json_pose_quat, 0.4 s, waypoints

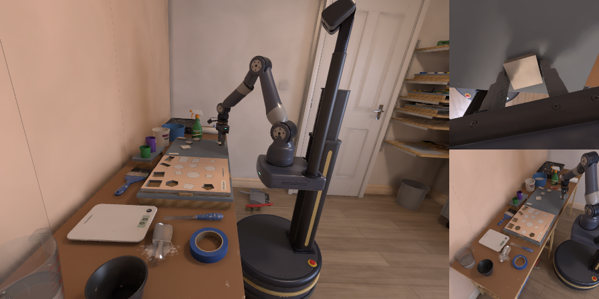R 381 -252 68, 0 0 -100, 37 -93 0, 48. Base. Camera 414 1051 484, -4 -94 -34, -100 2 7
{"arm": {"position": [0.381, -0.252, 0.068], "rotation": [0.001, 0.982, 0.191, 0.002], "gripper": 0.048}, "base": [0.000, 0.000, 0.000]}

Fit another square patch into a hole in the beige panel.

{"arm": {"position": [0.381, -0.252, 0.072], "gripper": 0.037}}
